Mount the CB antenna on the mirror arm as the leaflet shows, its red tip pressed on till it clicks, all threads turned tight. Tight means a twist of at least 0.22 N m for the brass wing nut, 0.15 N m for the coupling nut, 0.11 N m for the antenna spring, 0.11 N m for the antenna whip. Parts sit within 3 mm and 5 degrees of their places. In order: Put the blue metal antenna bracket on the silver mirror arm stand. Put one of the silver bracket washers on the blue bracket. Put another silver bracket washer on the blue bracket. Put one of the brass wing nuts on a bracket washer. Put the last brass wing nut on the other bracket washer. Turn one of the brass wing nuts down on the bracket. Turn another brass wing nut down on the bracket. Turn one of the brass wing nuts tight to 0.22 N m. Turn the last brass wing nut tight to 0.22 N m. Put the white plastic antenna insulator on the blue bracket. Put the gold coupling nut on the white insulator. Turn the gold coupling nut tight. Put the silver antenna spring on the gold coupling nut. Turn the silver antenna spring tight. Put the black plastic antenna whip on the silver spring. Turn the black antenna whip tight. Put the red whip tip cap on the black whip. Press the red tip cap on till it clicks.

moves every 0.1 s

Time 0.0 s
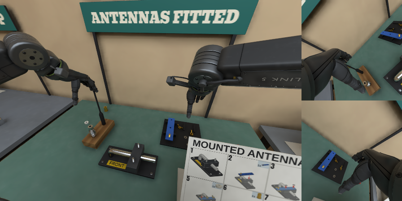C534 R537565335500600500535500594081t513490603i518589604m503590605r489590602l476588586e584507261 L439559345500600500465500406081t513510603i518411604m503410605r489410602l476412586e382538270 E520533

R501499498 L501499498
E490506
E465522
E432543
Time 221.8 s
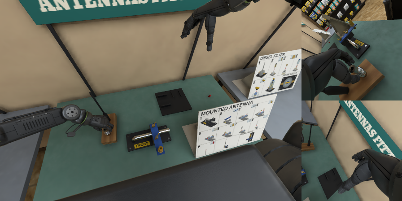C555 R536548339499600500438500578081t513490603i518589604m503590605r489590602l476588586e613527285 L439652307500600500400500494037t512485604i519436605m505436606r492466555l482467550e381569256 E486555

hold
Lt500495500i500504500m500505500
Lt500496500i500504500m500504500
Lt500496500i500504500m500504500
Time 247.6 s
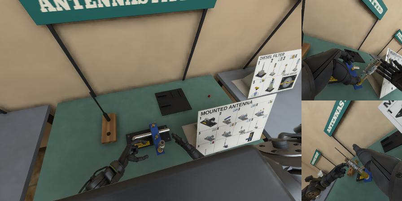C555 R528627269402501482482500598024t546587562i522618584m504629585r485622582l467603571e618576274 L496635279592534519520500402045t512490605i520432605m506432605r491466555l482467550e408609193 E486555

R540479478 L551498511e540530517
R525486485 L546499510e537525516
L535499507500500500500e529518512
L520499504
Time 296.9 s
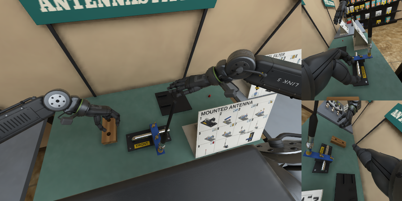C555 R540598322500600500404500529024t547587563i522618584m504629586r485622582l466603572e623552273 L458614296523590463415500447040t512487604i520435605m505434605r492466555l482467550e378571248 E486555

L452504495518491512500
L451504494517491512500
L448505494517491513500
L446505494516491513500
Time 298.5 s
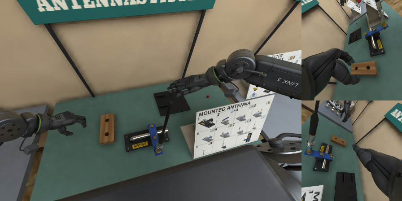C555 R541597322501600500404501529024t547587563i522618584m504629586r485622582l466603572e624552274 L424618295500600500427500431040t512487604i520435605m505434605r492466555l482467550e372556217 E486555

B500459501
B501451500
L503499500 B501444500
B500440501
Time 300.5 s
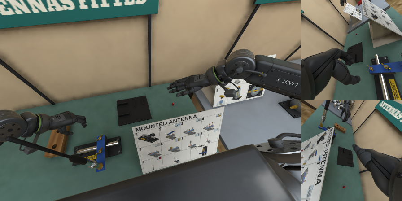C555 R540598322500600500404500529024t547587563i522618584m504629586r485622582l466603572e623552273 L423617295499600500427500431040t512487604i520435605m505434605r492466555l482467550e371556217 E486555

Rt513489507i500496504m500496504r500496504
Rt518465522i499485513m501485512r501469518l501487510
Rt505440536i498475519m501475517r504429510l508454514
Rt472424537i498475516m501467515r506419475l514433492
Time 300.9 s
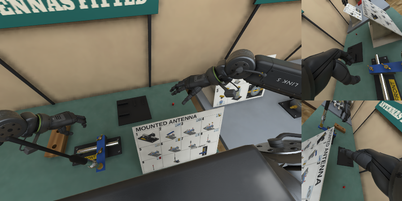C555 R540598322500600500404500529046t563547589i521601599m504610600r487572600l471575590e623552273 L423618295500600500427500431040t512487604i520435605m505434605r492466555l482467550e372556217 E486555

Rt454433523m501477509r505444457l513444467
Rt459460508m501485503r503479463l511475463
Rt478477498
Rt490490497r500500496l501500494
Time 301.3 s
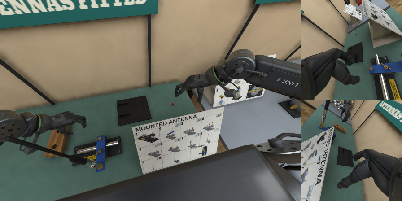C555 R540598322500600500404500529081t518493604i520589604m505590605r492533557l482533552e623552273 L423617295500600500427500431040t512487604i520435605m505434605r492466555l482467550e371556217 E486555

Rt494494498r500500498l501500498
R499499499500499501500
R496498500501498504500
R491496502501495508500t499500500
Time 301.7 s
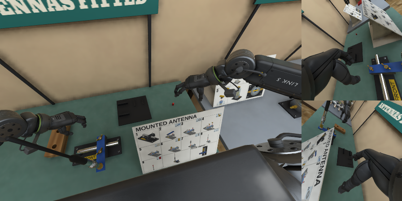C555 R540597322498600500404498527081t513489603i520589604m505590605r492534556l482533550e623552273 L423617295500600500427500431040t512487604i520435605m505434605r492466555l482467550e372556217 E486555

R487493505502493512500
R483490508504492517500
R480486513506492521500e498509505
R477482519509493525500e497511506
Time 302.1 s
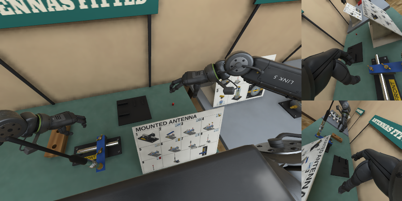C555 R533594325479598503404479518081t513490603i520589604m505590605r492534556l482533550e622555275 L423617295500600500427500431040t512487604i520435605m505434605r492466555l482467550e372556217 E486555

R477478527512496528500e496512508
R479475535516499530500e495516508
R483473546519505531500e494516510
R489473556521511529500e492518512
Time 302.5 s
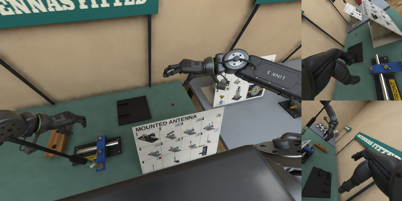C555 R525585338448583519417446510081t513490603i520589604m506590605r492534556l482533550e621560277 L423617295500600500427500431040t512487604i520435605m505434605r492466555l482467550e372556217 E486555

R498477567522519526500e491519513
R509484577522526521500e490518514
R520496583520533513500e488518516
R531511586516538504500e487517517
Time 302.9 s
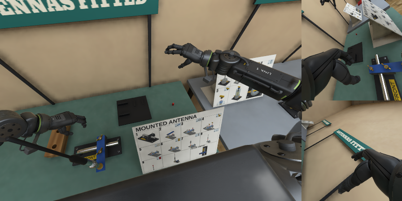C555 R528580364442562552435426516081t513490603i520589604m506590605r492534556l482533550e618566282 L423618295500600500427500431040t512487604i520435605m505434605r492466555l482467550e372556216 E486555

R540528582509541494500
R546546575502540484500e484516519
R548562562494536475500e482515521
R546576545486529468500e481514521
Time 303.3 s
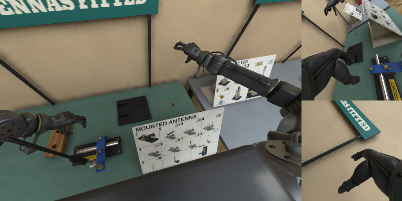C555 R544595389480567571435436542081t513490603i520589604m506590605r492534556l482533550e612570288 L423617295499600500427500431040t512487604i520435605m505434605r492466555l482467550e372556216 E486555

R541584526478519463500e480512521
R533585507471509461500e479509522
R524581490467498462500e478506523
R514572477464487466500e478504523
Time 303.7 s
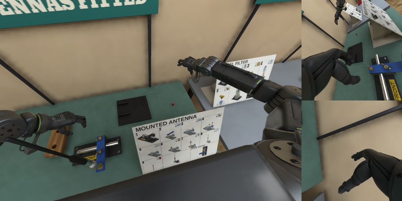C555 R556623392519586547423483562081t513490603i520589604m506590605r492534556l482533550e606574295 L423617294499600500427500431040t512487604i520435605m505434605r492466555l482467550e372556216 E486555

R504559468464478473500
R496546462465471480500
R488533459467466487500e478498521
R483521460470463494500e478497520
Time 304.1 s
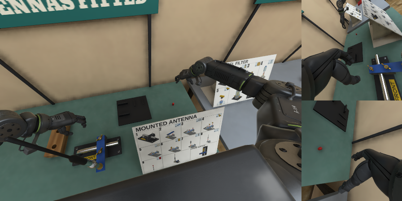C555 R555639379529594520408522532081t513490603i520589604m506590605r492534556l482533550e600574301 L423617294499600500427500431040t512487604i520435605m505434605r492466555l482467550e372556216 E486555

R480510463474462501500e479495519
R479502467479464507500e481496517
R479495471483466510500e483496514
R480491476487470512500e484497513
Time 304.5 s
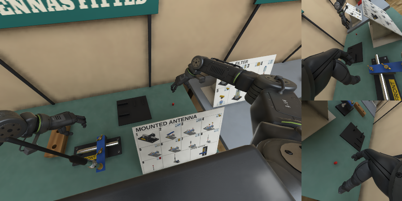C555 R548641368518598507403519488081t513490603i520589604m506590605r492534556l482533550e594573307 L423618294500600500427500431040t512487604i520435605m505434605r492466555l482467550e372556216 E486555

R482489481490474513500e486497511
R484489485492479513500e487497510
R488490489495484511500e490498508
R491492492497489508500e492498506
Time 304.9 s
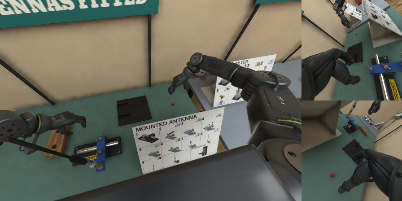C555 R542637363503600501407504464081t513490603i520589604m506590605r492534556l482533550e591571309 L423617294500600500427500431040t512487604i520435605m505434605r492466555l482467550e372556216 E486555

R495495495498493505500
hold
hold
hold
hold
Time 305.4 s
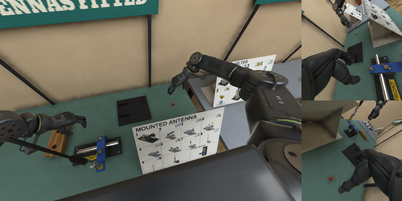C555 R541637363500600500408500460081t513490603i520589604m506590605r492534556l482533550e590571310 L423618294500600500427500431040t512487604i520435605m505434605r492466555l482467550e372556216 E486555

hold
hold
R501499499
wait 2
R500480492500505500500 L496499514
R498461485500510500500 L492499530
R496443479500516500500 L489499544
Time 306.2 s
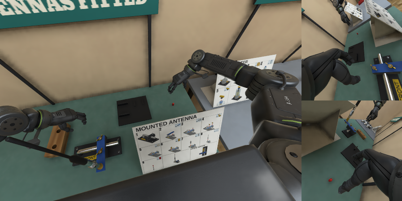C555 R541630360501600500406501466081t513490603i520589604m506590605r492534556l482533550e594569308 L422618300500600500427500431040t512487604i520435605m505434605r492466555l482467550e372558219 E486555

R495436476500519501500 L489499546
R495433474500522501500 L492499535
R495432473499523501500e531471476 L495499519501499500500
R495431473499524501500e527471476
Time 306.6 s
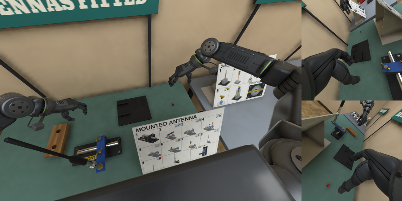C555 R539608353501600501401501490081t513490603i520589604m506590605r492534556l482533550e606560300 L419617311500600499427500431040t512487604i520435605m505434605r492466555l482467550e372562228 E486555

R495431472499524501500
R494432472499523501500
R494433473499522501500
R495435475499520500500
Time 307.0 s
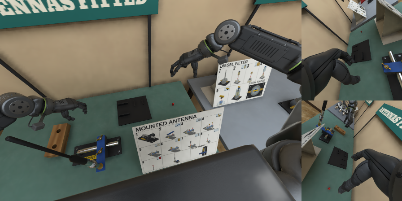C555 R537586344500600500401500515081t513490603i520589604m506590605r492534556l482533550e613552293 L419618311500600500428500431040t512487604i520435605m505434605r492466555l482467550e372563229 E486555

R495439477500517500500
R497457483500512500500
R498476490
hold
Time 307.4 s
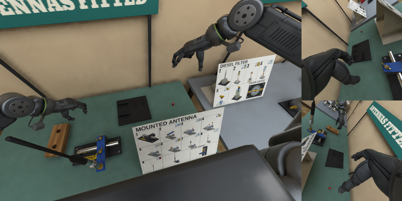C555 R536573340500600501404500529081t513490603i520589604m506590605r492534556l482533550e615548290 L419618311500600500428500431040t512487604i520435605m505434605r492466555l482467550e372563229 E486555

hold
hold
hold
hold
hold
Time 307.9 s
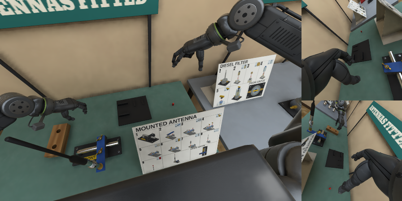C555 R536573339500600500404500529081t513490603i520589604m506590605r492534556l482533550e614548290 L419618311500600500428500431040t512487604i520435605m505434605r492466555l482467550e372563229 E486555

R501503498e500502500 L500503498e500504501
R501510499e500509500 L500510499e500510501
R501518499e500517500 L501519499e500518502
R500526499e500524501 L501526499e500525502
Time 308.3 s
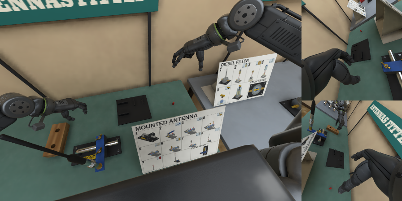C555 R536573339500600500404500529081t513490603i520589604m506590605r492534556l482533550e615547290 L419618311500600500428500431040t512487604i520435605m505434605r492466555l482467550e372561229 E486555

R500533499e500529500 L500533499e500531502
R500534499e500531500 L500533499e501532501
R500528499e500528501 L500528499e500528501
R500526498e499527501 L500526499e500527501
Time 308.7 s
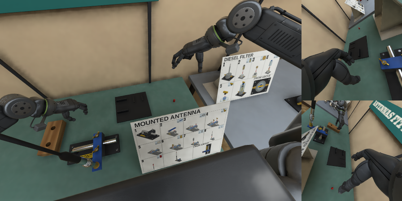C555 R536574339500600500404500529081t513490603i520589604m506590605r492534556l482533550e615547290 L419619311500600500428500431040t512487604i520435605m505434605r492466555l482467550e372562229 E486555

R500527498e499528501 L501527499e500528501
R500527498e499528501 L501527499e500529501
R501528499e499529501 L500528499e500529501
R501528499e499529501 L500529499e500530501
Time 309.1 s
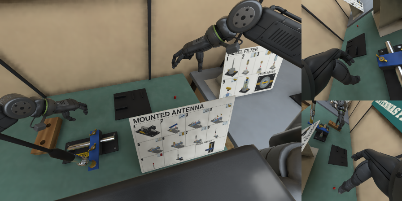C555 R536574339500600500404500529081t513490603i520589604m506590605r492534556l482533550e615547290 L419619311500600500428500431040t512487604i520435605m505434605r492466555l482467550e372562229 E486555

R501528499e499530501 L500528499e500530501
R500524499e499529502 L500523499e500529500
R500517499e498522502 L500516499e500522500
hold
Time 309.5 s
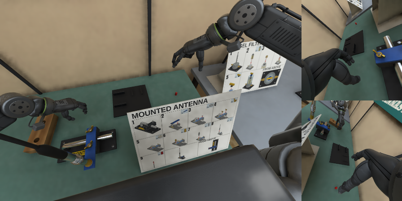C555 R536573339500600500404500529081t513490603i520589604m506590605r492534556l482533550e615547290 L419618311500600500428500431040t512487604i520435605m505434605r492466555l482467550e372562229 E486555

hold
hold
hold
R502514505500514500500t500509501i500496501m500495500
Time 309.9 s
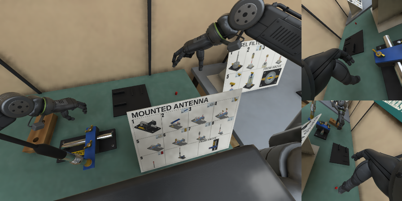C555 R536573340500600500404500529081t513490603i520589604m506590605r492534556l482533550e615548290 L419617311500600500428500431040t512487604i520435605m505434605r492466555l482467550e372562229 E486555

R503528512500528500500t500515501i500490501m500490500
R504538516500539500500t500516501i500488501m500488500
R505539517500543501500t500513500i500488500m500488500
R505538516501545501500t500513500i500489500m500488500
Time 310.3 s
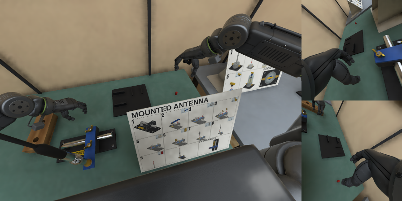C555 R537584345501600499424501565055t513507604i520575606m506576605r492534556l482533550e616550288 L419617311500600500428500431040t512487604i520435605m505434605r492466555l482467550e372562229 E486555

R504536515501545501500t500513500i500489500m500488500
R503534514501545500500t500508500i500489500m500488500
R503533514501545500500t500505500i500490500m500489500
R504532515501546500500t500503500i500495500m500495500
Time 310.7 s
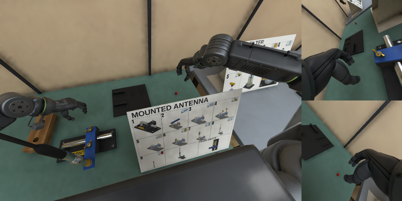C555 R538596350500600499465501594032t513517604i520562606m506562605r492534556l482533550e614553291 L419617311500600500428500431040t512487604i520435605m505434605r492466555l482467550e372562229 E486555

R504532514501546500500t500499500i500499500m499500500e479510526
R503532513501546500500t500509498i500495499m500496499r500500499l500500499e476505529
R502533513501545499500t500501500i500498500m500498500r500501500e469489535
R502533513501545499500t500507499i500495499m500496499r500500499e461469539 Le500500501
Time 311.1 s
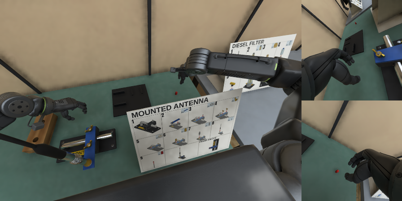C555 R539607354499600498515502599024t513522604i520559605m505559605r492534555l482533550e607554300 L419617311500600500428500431040t512487604i520435605m505434605r492466555l482467550e372562229 E486555

R504533514501546499500t500497501i500501500m500500501r500500501e451456541
R506533515501546498500e446458539
R508533515502547498500l500500501e441469536
R507535514502546498500e440483532
